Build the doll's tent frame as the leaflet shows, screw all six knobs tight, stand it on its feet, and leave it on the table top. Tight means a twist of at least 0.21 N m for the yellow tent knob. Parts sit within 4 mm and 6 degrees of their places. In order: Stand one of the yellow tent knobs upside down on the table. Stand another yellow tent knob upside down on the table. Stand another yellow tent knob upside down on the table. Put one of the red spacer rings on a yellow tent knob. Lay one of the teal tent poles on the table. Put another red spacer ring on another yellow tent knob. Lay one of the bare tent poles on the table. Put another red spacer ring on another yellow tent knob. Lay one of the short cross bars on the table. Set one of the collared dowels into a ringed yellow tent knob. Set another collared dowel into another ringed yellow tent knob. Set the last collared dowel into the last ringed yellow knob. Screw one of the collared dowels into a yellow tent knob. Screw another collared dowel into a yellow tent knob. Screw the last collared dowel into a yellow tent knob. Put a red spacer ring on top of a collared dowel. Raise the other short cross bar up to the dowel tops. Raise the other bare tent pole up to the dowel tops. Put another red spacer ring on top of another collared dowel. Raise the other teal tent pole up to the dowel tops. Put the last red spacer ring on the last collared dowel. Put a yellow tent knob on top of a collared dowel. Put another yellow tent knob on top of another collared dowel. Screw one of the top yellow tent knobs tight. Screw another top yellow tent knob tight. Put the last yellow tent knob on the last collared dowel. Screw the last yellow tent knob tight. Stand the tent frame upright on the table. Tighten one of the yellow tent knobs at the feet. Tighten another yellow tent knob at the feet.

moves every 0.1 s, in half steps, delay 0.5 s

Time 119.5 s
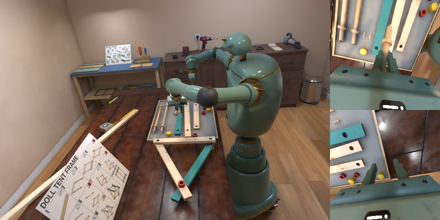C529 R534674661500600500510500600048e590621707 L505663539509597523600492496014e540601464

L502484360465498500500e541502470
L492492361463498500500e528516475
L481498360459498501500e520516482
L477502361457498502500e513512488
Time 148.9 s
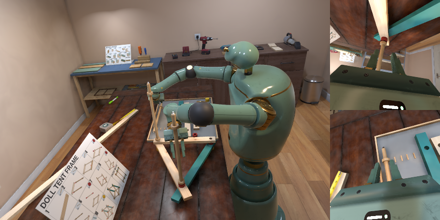C529 R466680626507570571599500490028e529620606 L498663442506569428600500509034e522596422

hold
R502510499
R502522499
R502526499
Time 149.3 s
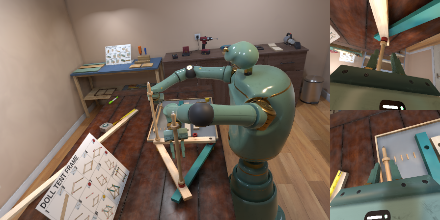C529 R466680626507570571599500490028e529620606 L498663442506569428600500509034e522596422

R502522499
R502514499
hold
hold
hold
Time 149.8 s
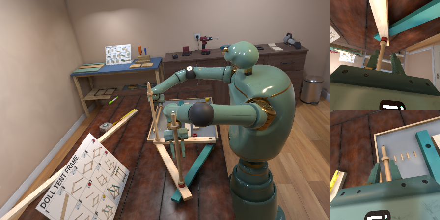C529 R466683626508570571599500490028e529621606 L498663442506569428600500509034e522596422

hold
hold
hold
R500498500
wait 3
R501502502
R501506502
R500510500
R500510500
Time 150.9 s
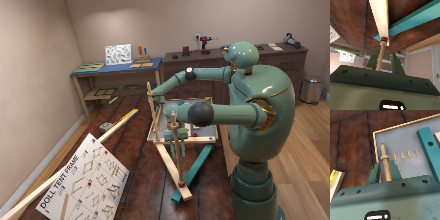C529 R466686626507570571599500490028e528623605 L498663442506569428600500509034e522596422

R500510500
R500510500
R498510501
R498510501
R500510500
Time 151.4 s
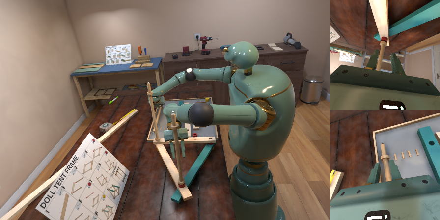C529 R466687626507570571599500490028e528624605 L498663442506569428600500509034e522596422

R502510499
R502510499
R500510500
R500510500
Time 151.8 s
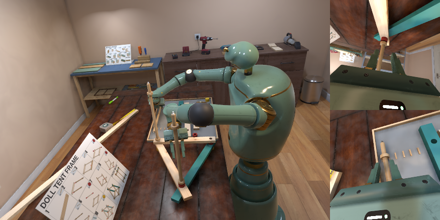C529 R466690626508570571599500490028e528627604 L498663442506569428600500509034e522596422

R502512499
R502512499
R500510500
R500510500
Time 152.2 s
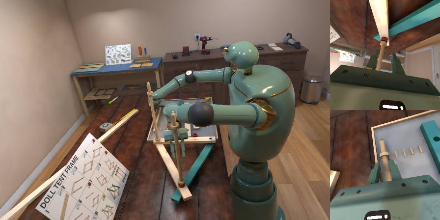C529 R466692626507570571599500490028e528628603 L498663442506569428600500509034e522596422

R502508499
R502506499
hold
hold
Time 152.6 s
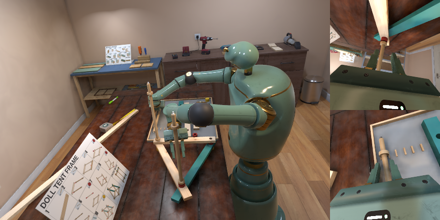C529 R466695626508570571599500490028e528630603 L498663442506569428600500509034e522596422

R500498500500500500473
hold
hold
hold
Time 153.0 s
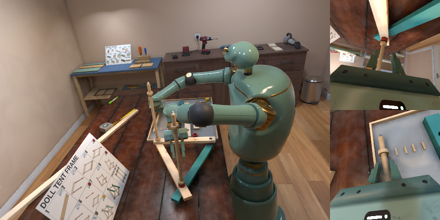C529 R466697626507570571599500490028e527631602 L498663442506569428600500509034e522596422

hold
hold
R500470500
R501438498
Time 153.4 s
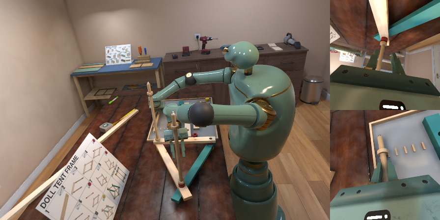C529 R466696626508570571599500490015e527631602 L498663442506569428600500509034e522596422

R509410487496500499500
R523404471490500494500
R541430439478498489500
R559464408467498484500
R569482391462496482500
R570484389460496482500
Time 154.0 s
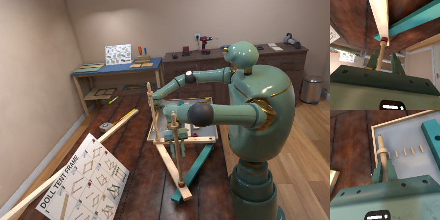C529 R465690626507570571600500490015e528627604 L497663442506569428600500509034e522596422

R569484389460496484500
R570482387458494485500
R570482387458494485500
R569482389459494487500
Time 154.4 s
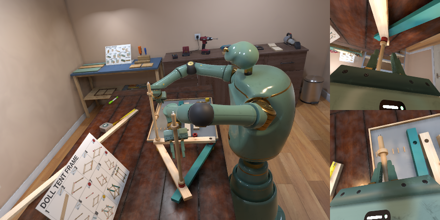C529 R473676614510579561599493493015e531613610 L498663442506569428600500509034e522596422

R568482387459492489500
R570480387458492491500
R568480387458494491500
R568480387456492492500
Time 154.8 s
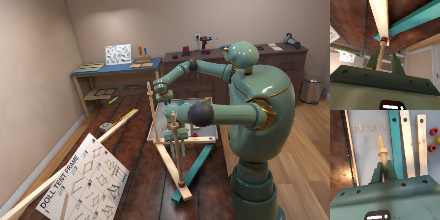C529 R488673590517591537598481501015e534610614 L498663442506569428600500509034e522596422

R567478385457492494500
R569478385457492495500
R568478387457492495500e490570480
R568476387455494496500
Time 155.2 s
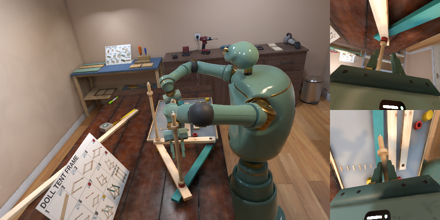C529 R502669567523597511596476513015e535615617 L498663442506569428600500509034e522596422

R568476387456494498500
R567474385456494500500
R566474388455494502500
R563474393457496502500
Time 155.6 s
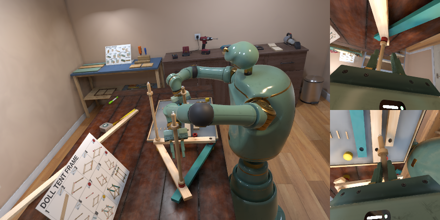C529 R516665543527595484594478526015e534625616 L498663442506569428600500509034e522596422

R555478408463496502500
R542482428471498502500
R526488459482500501500
hold
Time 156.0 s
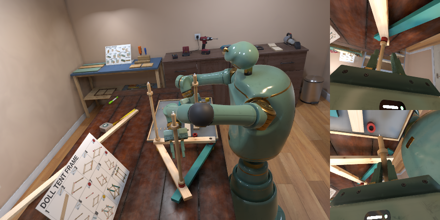C529 R530660519529586458592487536015e531639608 L498663442506569428600500509034e522596422

hold
hold
R501498498
hold
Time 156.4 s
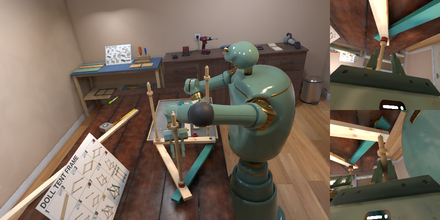C529 R541656500529573438591499541015e530650598 L498663442506569428600500509034e522596422

hold
hold
R500502500
R502506499
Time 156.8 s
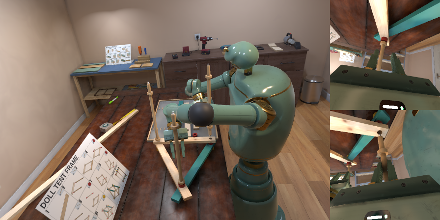C529 R542655499529571435591500541015e531651597 L498663442506569428600500509034e522596422

R501510498
R501510498
R501510498
R502512499
R502512499
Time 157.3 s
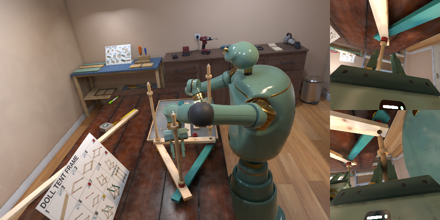C529 R542655498529571435591500541015e531651597 L498663442506569428600500509034e522596422

R502510499
R501510502
R501510502
R500510500
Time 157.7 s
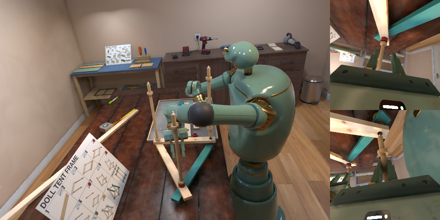C529 R542658498529571435591500541015e531653597 L498663442506569428600500509034e522596422

R502510499
R500512500500500500500
R501510502
R501510502
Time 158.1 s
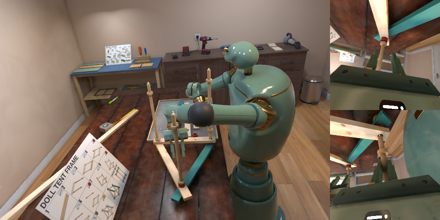C529 R543660498529571435591500541015e532654597 L498663442506569428600500509034e522596422

R501510502
R500510500
R500510500
R500512500
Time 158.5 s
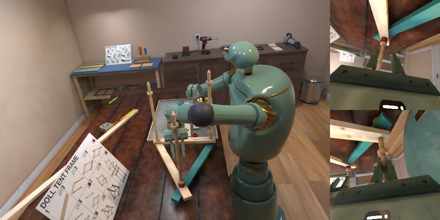C529 R543663498529571435591500541015e533656598 L498663442506569428600500509034e523596422

R501512502
R501510502
R501510502
R502510499
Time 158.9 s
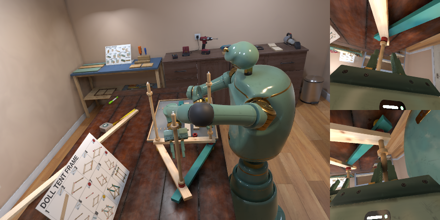C529 R543665498529571435591500541015e534657599 L498663442506569428600500509034e523596422

R501510498
R501510498
R501510498
R500510500
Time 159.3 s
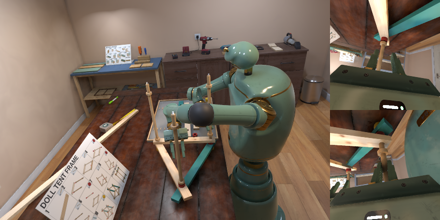C529 R543667498529571435591500541015e535658599 L498663442506569428600500509034e522596422

R500510500
R500508500
R500498500
hold
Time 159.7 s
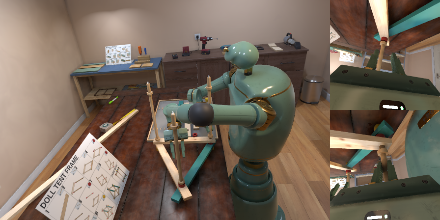C529 R543670498529571435591500541015e535659599 L498663442506569428600500509034e522596422

hold
R502500499
hold
hold
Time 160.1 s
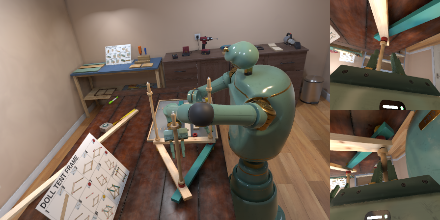C529 R543671498529570435591500541015e536660600 L498663442506569428600500509034e522596422

hold
R500498500
R500496500
R501496498
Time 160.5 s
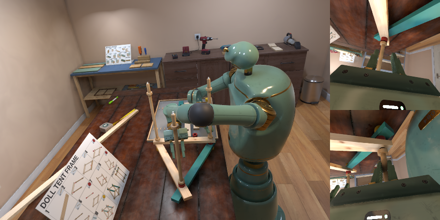C529 R543671498529571435591500541015e536660599 L498663442506569428600500509034e522596422

R503498495
R501502498
R501506498
hold
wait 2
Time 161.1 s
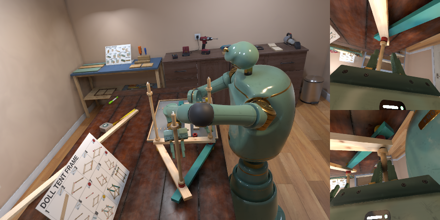C529 R543671498529571436591500541015e535660599 L498663442506569428600500509034e522596422

R502498499498500501519
hold
hold
R500500500
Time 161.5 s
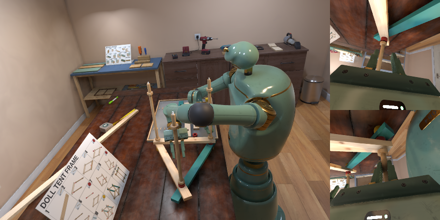C529 R543672497529571436591500541015e536660599 L498663442506569428600500509034e522596422

R499498502 L506500500500500500512
R494484516 L536500496
R489468534500500500512 L567498494
R487460558 L581498492
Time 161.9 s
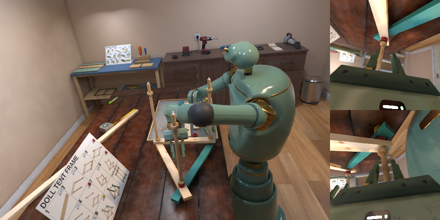C529 R543672497529570435591500541034e536661599 L498663442506569428600500509034e523596422

R491462579 L577498493e517488479
R499478594 L549498497e510492491
R507492598
R509500583
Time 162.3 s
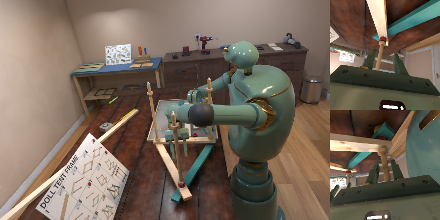C529 R542670498529570435591500541034e536660600 L500664442506569428600500509046e523596421

R507500560
R504500530
R503500510
hold
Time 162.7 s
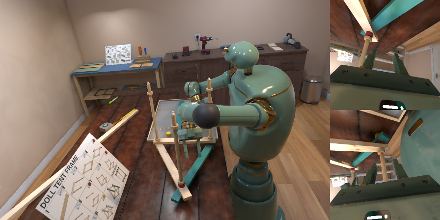C529 R540663514528570435591501541046e540655614 L515663440506569428600500508046e526594416

hold
hold
hold
R500494500e502490499 L502494499e503486503
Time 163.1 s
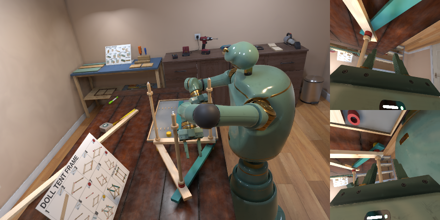C529 R541663527529570435591501541046e549654625 L515663440506569428600500509046e526594416

R500484500e504478499 L502482499e507468509
R502472501e506466500 L502470501e510454512
R504462501e506458500 L502462501e511446511
R502452499e506452498 L502454499e516438512
R500448500e503448497 L502448499e516434512
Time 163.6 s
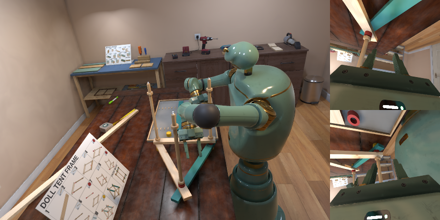C529 R541663527529570435591500541046e549654625 L515663440506569428600500509046e526594416

R502450499501500502500e503450497 L501448502e515438510
R502458499e506456498 L501458502e510450507
R500462500e506456498 L500462500e508454508
R500462500e508458500 L500462500e508454506
